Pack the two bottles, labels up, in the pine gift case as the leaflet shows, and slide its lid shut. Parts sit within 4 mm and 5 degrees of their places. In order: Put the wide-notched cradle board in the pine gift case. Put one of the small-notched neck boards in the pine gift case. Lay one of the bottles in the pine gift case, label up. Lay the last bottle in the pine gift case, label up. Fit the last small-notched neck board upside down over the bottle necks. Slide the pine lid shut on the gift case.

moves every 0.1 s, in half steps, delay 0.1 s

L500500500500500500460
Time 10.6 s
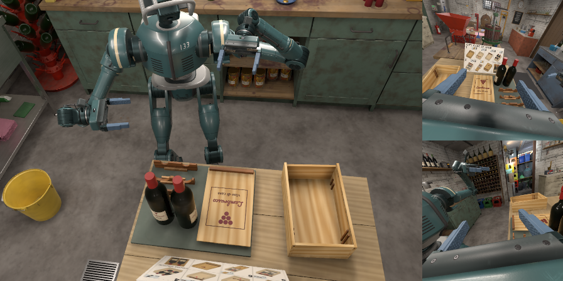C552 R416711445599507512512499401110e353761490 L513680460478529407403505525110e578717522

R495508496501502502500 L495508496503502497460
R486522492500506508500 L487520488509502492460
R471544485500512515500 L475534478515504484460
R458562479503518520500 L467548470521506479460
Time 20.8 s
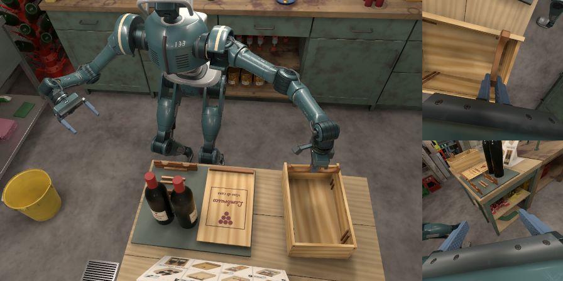C552 R357750467569550448440500420110e334760559 L584755411501600500505500600011e561712481

L507524510
L505528506
L503532503
L500538500
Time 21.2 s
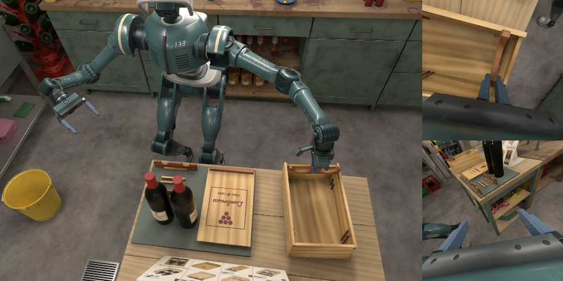C552 R357750467569550448440500420110e334760559 L585760412501600500504500600011e563714483

L498548499
L498554499
L500552500
L500548500
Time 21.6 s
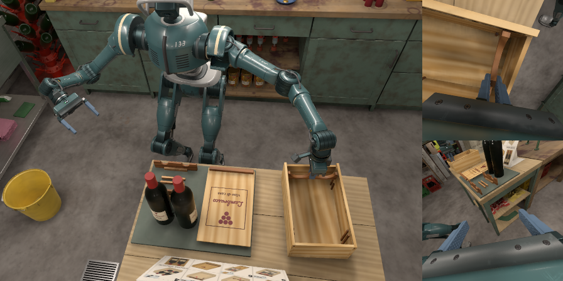C552 R357750467569550448440500420110e334760559 L586771412501600500504500600011e563718483

L498540499498500501500
L498536499
L500538500
L500542500
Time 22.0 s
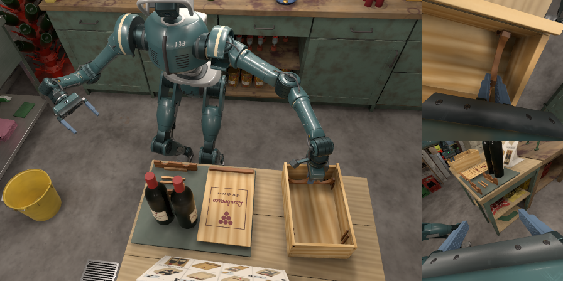C552 R357750467569550448440500420110e334760559 L585778412500600499504501600011e563720484

L500538500
L500528500
L500514500
hold
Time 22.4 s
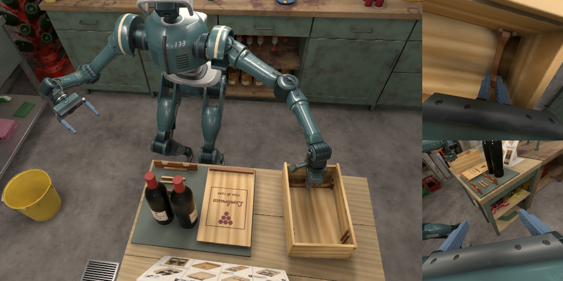C552 R357750467569550448440500420110e334760559 L586785412501600499504501600011e563722483

L500508500502500501500
hold
hold
L500508500502500501515
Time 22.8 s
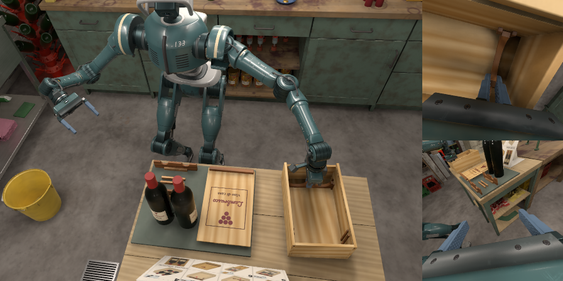C552 R357750467569550448440500420110e334760559 L586785412501600499504501600011e562722483

hold
hold
hold
hold
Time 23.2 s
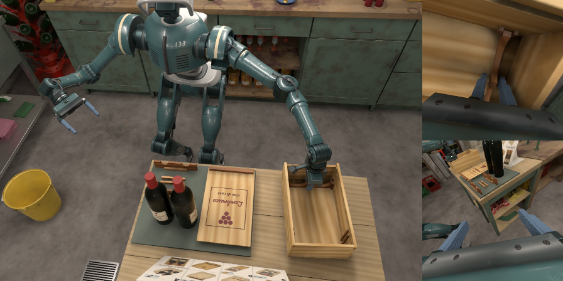C552 R357750467569550448440500420110e334760559 L586786412500600500504500600026e562723482

hold
hold
L500478500
L498454499498500499506
L490430493495502496500
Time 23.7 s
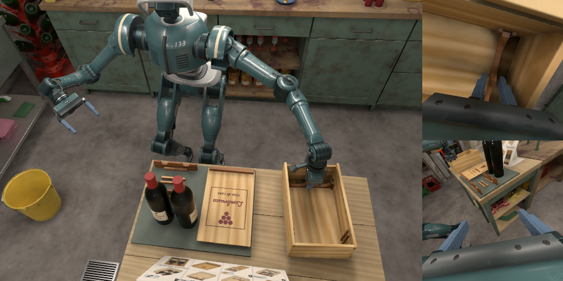C552 R357750467569550448440500420110e334760559 L585781412500600499504501600031e563721483

L477420485489504495500
L456418473481508492500
L440424464474512488500
L424432459470514487500
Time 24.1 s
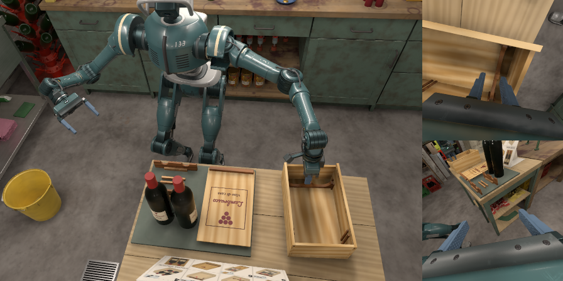C552 R357750467569550448440500420110e334760559 L579767408505599489508510599032e566717486

L417438463470512489500
L409450476471510492500
L399462489472508496500
L397478503477504502500e512490516
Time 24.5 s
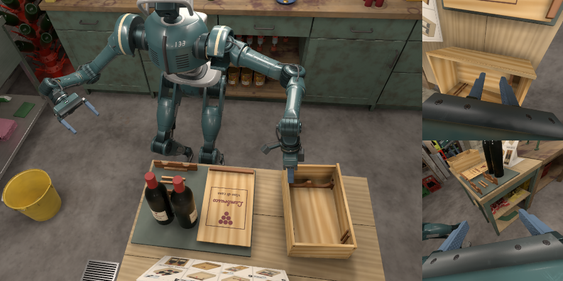C552 R357750467569550448440500420110e334760559 L560754401511594468518530594032e569715490

L393488510479502506500
L391496516481500509500
L391504522485498510500
L392508529486498511500
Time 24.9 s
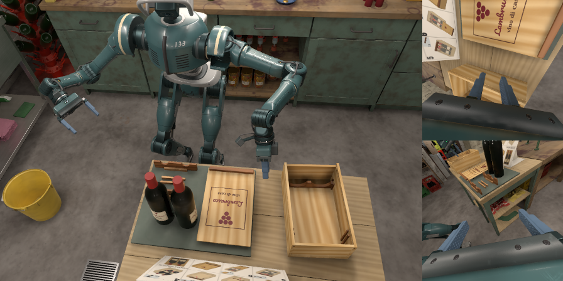C552 R357750467569550448440500420110e334760559 L537752404507588454517545588032e570714492

L395510530491498510500
L397512532495498509500
L396514534502498507500
L396514534507498506500
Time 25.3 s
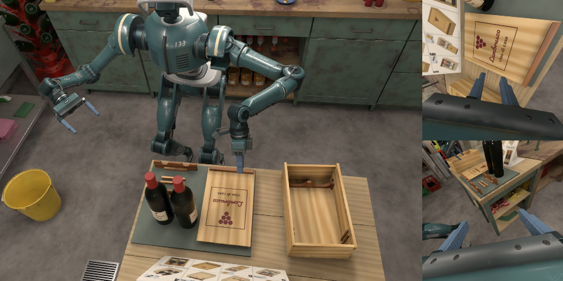C552 R357750467569550448440500420110e334760559 L512755411502586450512550586032e566717487

L396514534511500505500
L398514537513500504500e446512443
L399516539518500501500e438510440
L399516539523500500500
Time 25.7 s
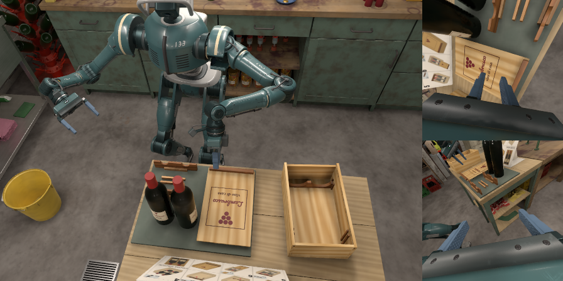C552 R357750467569550448440500420110e334760559 L490758419500591459511541590032e555720475

L399518539527500502500
L398518541529502500500
L398518543532502499500
L400516542534502499500
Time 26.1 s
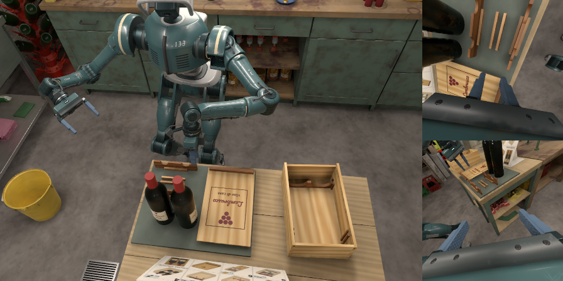C552 R357750467569550448440500420110e334760559 L468762427499598479511521597032e536723463

L407516540532502499500
L428512533525502499500
L449508525519502499500e450496485
L476504512511500499500e478486491
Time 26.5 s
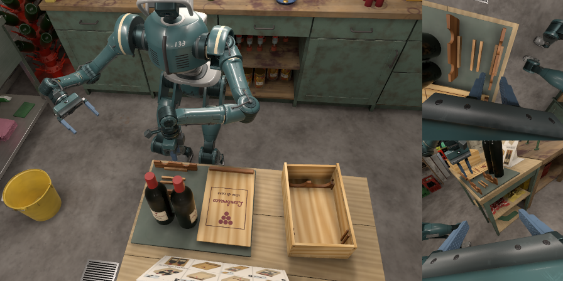C552 R357750467569550448440500420110e334760559 L452765434500600499513501599032e521724458

Le492494498
hold
L500500500
L500504500
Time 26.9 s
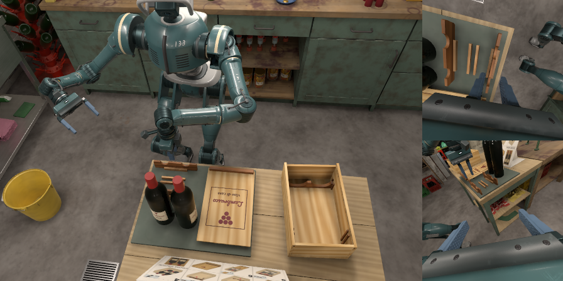C552 R357750467569550448440500420110e335760559 L451765435500600500512500599032e520724457

L499516498
L501530498
L498540499499500502500
L498546499
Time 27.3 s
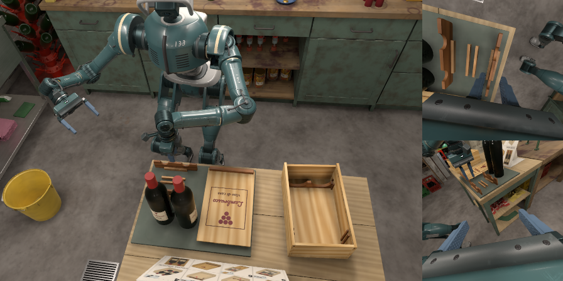C552 R357750467569550448440500420110e335760559 L451770435500600500512500599032e520726458

L498548499
L501546498
L500540500
L498534499499498502500
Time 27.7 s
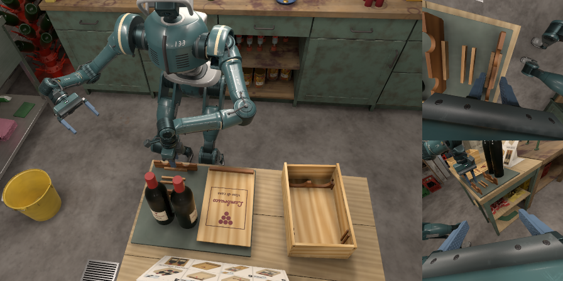C552 R357750467569550448440500420110e335760559 L451779434500600500512500599032e520729459

L498520499
L501506498
hold
L500500500500500500468
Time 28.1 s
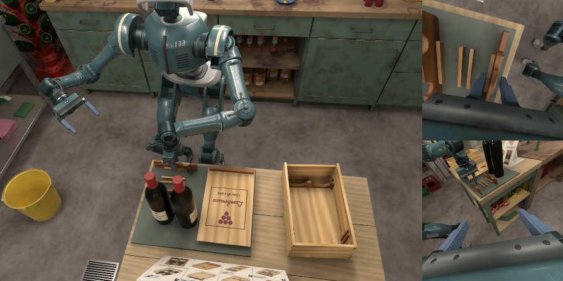C552 R357750467569550448440500420110e335760559 L451783434499600500511500599032e520731459

hold
hold
hold
hold
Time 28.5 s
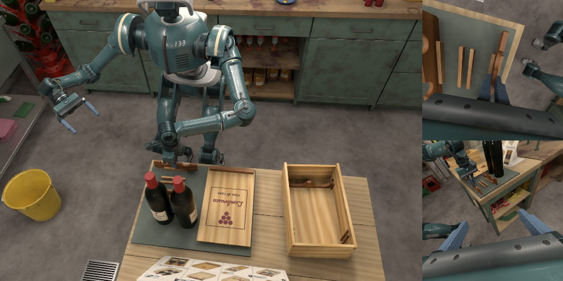C552 R357750467569550448440500420110e335760559 L450783434499600500511500599008e520731459

hold
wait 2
L502480501
L502460499
L509448492498500501500
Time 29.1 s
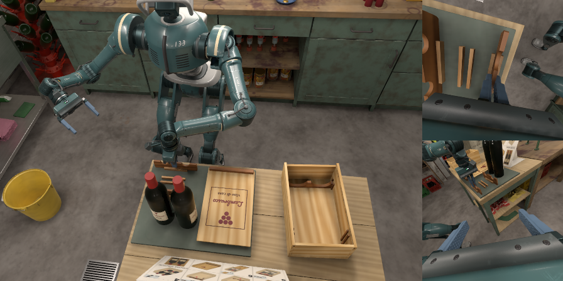C552 R357750467569550448440500420110e335760559 L451780434499600500512500599007e521730459

L520446483492502500500
L542450464482504503500
L561456447474506505500
L574462438471506506500
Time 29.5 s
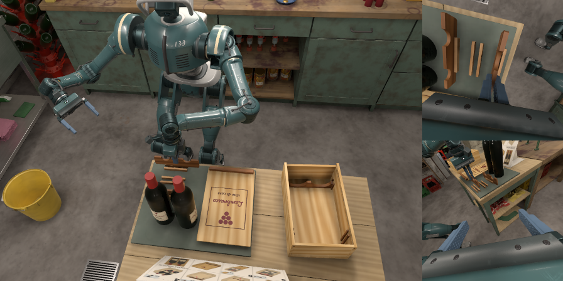C552 R357750467569550448440500420110e335760559 L457769429497600491513510599007e529724460

L577464435473506507500
L579468436482506505500
L583470437491506502500
L584472441505504497500
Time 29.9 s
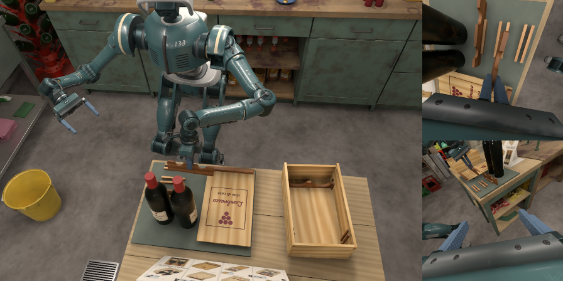C552 R357750467569550448440500420110e335760559 L474762415493596475517526595007e542721466

L585474446516504496500
L584474449523504494500
L585474450525504493500
L587474451523502492500
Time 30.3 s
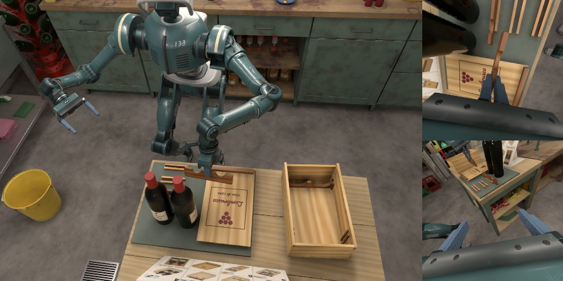C552 R357750467569550448440500420110e335760559 L490757405494599484520517596007e543718466

L587474452519502493500
L589472453514500494500
L586474456508500494500
L566482467
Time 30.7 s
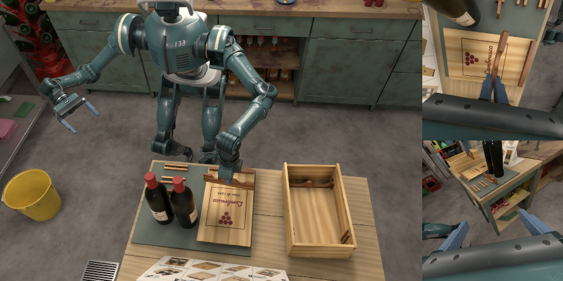C552 R357750467569550448440500420110e335760559 L509751395498600499522502598007e538712462

L547488476499500496500
L525494486
hold
hold
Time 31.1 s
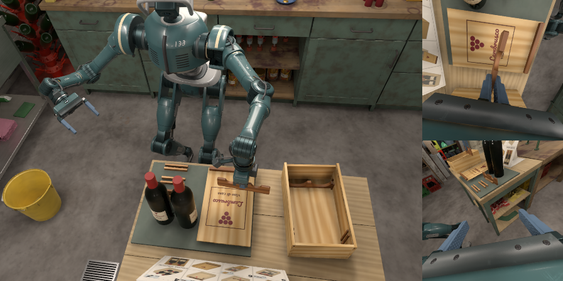C552 R357750467569550448440500420110e335760559 L519748390500600500522500598007e534709461

hold
B501501501
B505505503
B510512507
B515518511
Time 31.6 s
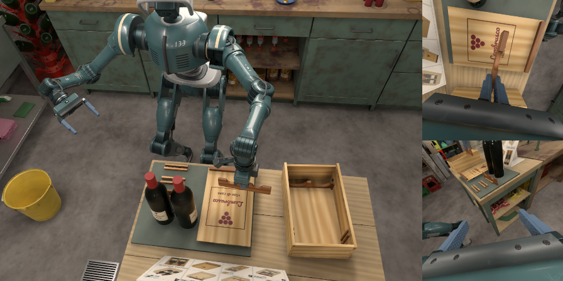C552 R358750466569550448440500420110e335760558 L520748389500600499522500598007e535709460

L502502499 B519524514
B524529516
B526532518
L501502498502500501500 B528534520
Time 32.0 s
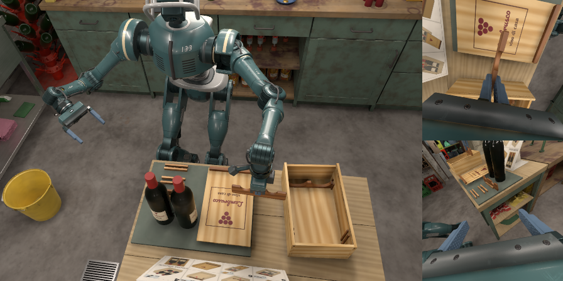C552 R369750452571550451444500417110e342760543 L534748382500600499518500598007e546709454

L500500500 B529536521
B530536521
B530536521
B528534519
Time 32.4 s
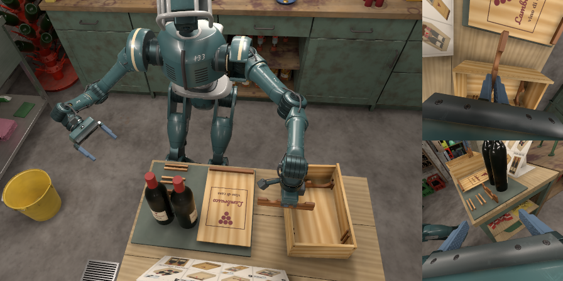C552 R389750428575550456449500414110e358760514 L559748369500600500511500599007e568709441

B525531517
B522527516
B518522513
B513516510
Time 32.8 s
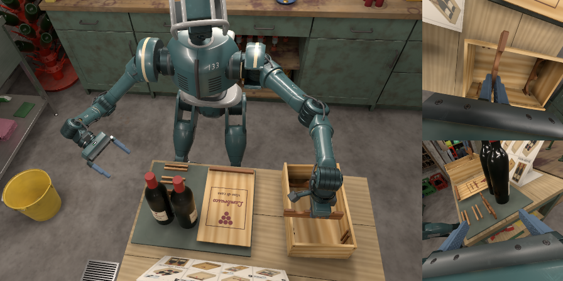C552 R404750413576550460453500412110e367760501 L576748362500600500506500600007e579709435

B508510506
hold
hold
hold
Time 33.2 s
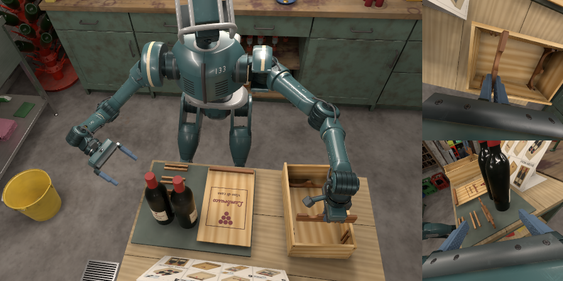C552 R410750407577550461455500411110e372760494 L584749359500600500504500600007e585709432

hold
hold
hold
hold
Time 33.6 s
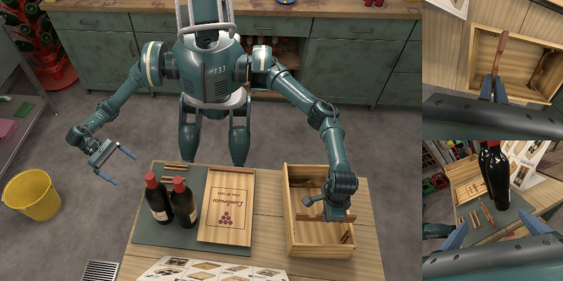C552 R410750407577550461455500411110e371760494 L583748360500600500504500600007e585709432

L500514487499498502500
L498526477
L496534478498498501500
L498532487
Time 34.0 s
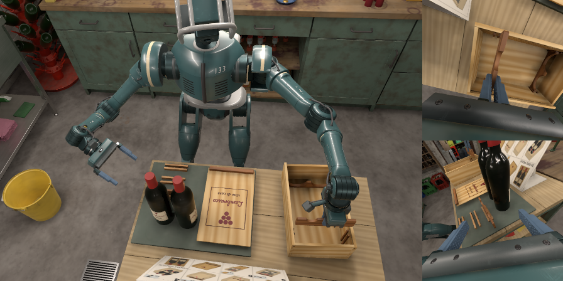C552 R410750407577550461455500411110e371760494 L583753356499600500503500600007e581710430

L502530494
L501530498
L498528499
L500528500
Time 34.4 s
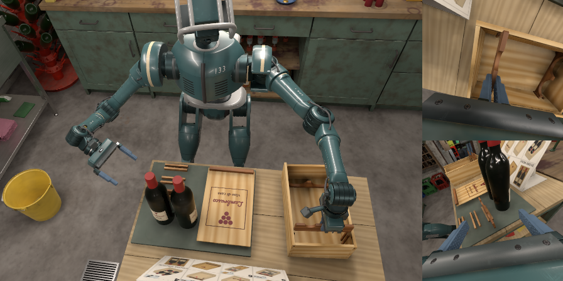C552 R410750407577550461455500411110e371760494 L583759355499600499503501600007e581713430

L500532500
L500536500
L500540500
L500546500
